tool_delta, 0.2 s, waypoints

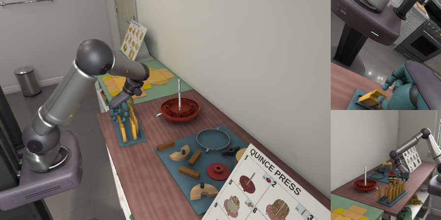R -232 605 899, 0 100 0, -97 0 -24, 4, tips 15 33 124, 16 61 124, 6 43 74, -10 40 66, -21 39 59. Base. Camera 736, -3 53 85, 100 5 0

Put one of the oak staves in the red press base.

R500500517500500500496t501507498i501494498m500500499r500500499l500500499 B500500500
